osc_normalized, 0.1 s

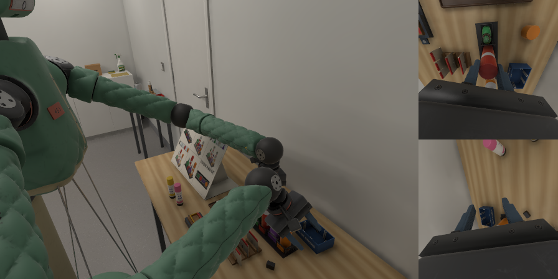R 822 -446 208, 57 -15 -81, -82 -24 -53, 60. L 809 -214 142, 0 0 -100, 100 1 0, 36. Base. Camera 500 -892 756, 15 89 -44, 98 -20 -7

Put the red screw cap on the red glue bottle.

[0.000, 0.000, 0.000, 0.000, 0.000, 0.000, -0.08, -0.001, 0.003, -0.004, -0.001, 0.000, -0.153, 0.52, 0.000, 0.000, 0.000]
